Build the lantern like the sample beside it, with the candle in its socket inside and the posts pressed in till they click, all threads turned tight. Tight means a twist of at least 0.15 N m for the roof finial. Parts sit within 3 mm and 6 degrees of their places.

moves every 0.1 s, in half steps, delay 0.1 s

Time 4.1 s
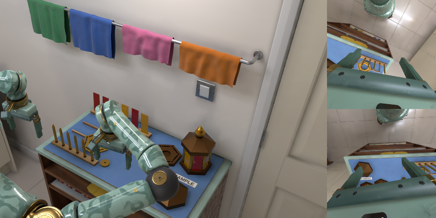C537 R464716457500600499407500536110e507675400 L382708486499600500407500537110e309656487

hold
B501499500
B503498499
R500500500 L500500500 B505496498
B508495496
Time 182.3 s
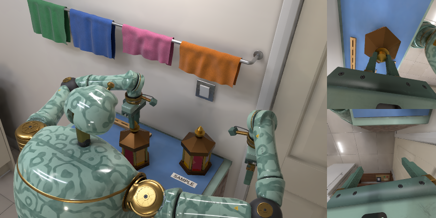C537 R584715450500600500534500594110e574685383 L480728523500600500448500415025e413694542

hold
hold
L498500499
L498498499500492500500
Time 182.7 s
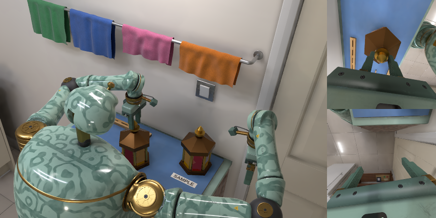C537 R584715450500600500534500594110e574685383 L480728523500600500448500414038e413694542

L498498499500458500500
L498498499500420500500
L498498499500400500500
L498498499500396500500
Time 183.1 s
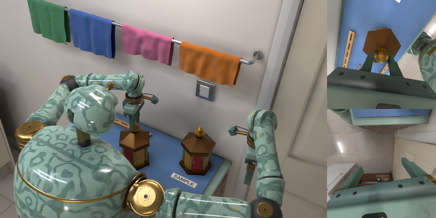C537 R584715450500600500534500594110e574685383 L480728523499600500476500403038e412690542

L500498500500396500500
L500498500501398498500
L500498500501398498500
L498498499500396500500
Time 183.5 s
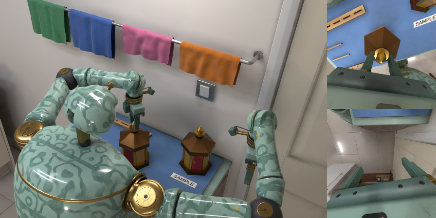C537 R584715450500600500534500594110e574685383 L480728523499600500549501413038e410681541

L498498499500396500500
L499500497500398500500
L499500497500398500500
L500498500500396500500
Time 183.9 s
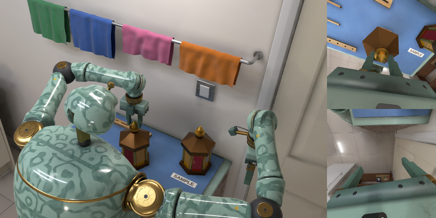C537 R584715450500600500534500594110e574685383 L480728523499600500596501471038e409672539

L500498500500396500500
L499498497500398500500
L499498497500398500500
L498498499500398500500
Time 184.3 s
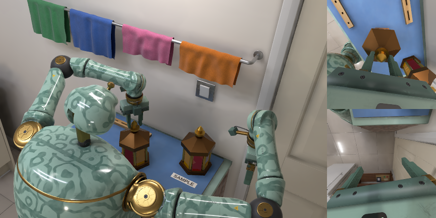C537 R584715450500600500534500594110e574685383 L480728523499600500589501545038e409664536

L500498500500398500500
L500500500500396500500
L500500500500396500500
L499498497500398500500
